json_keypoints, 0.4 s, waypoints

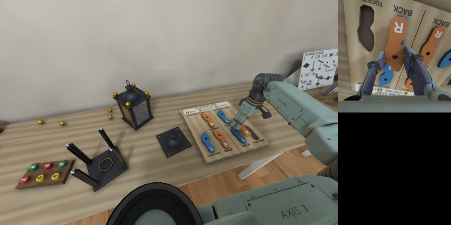R 521 -492 90, 0 1 -100, -24 97 1, 43. Base. Camera 235 -22 570, 68 -19 -71, -27 -96 0
{"arm": {"points": [520.8, -493.4, 210.2, 528.5, -522.0, 89.7, 513.5, -461.3, 90.6]}, "base": [0.0, 0.0, 0.000]}

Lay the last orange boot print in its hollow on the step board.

{"arm": {"points": [513.9, -534.8, 191.8, 518.1, -560.4, 71.8, 511.2, -508.6, 71.9]}}
